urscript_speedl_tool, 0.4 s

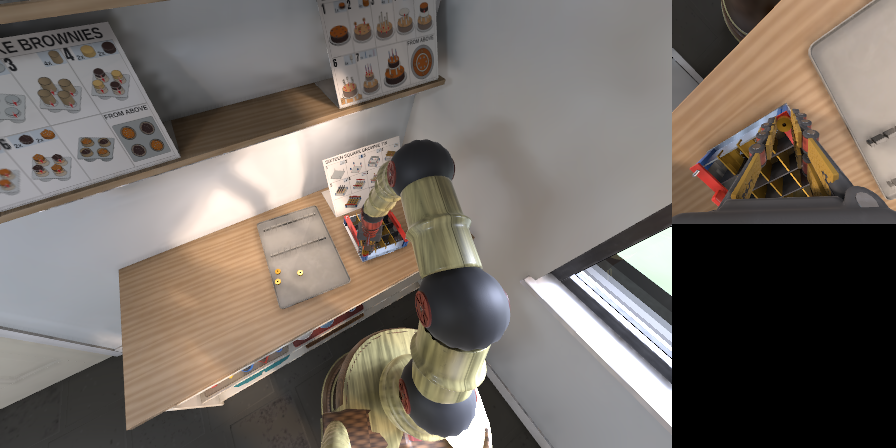R 130 958 515, 1 100 -1, -99 1 15, 23. Base. Camera 1866, 0 83 56, 100 0 0

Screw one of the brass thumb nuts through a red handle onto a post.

speedl(in_tool([-0.002, 0.003, -0.002, 0.00, 0.02, 2.20]), a=5)
rq_move(227)
set_base([0.000, 0.000, 0.000])
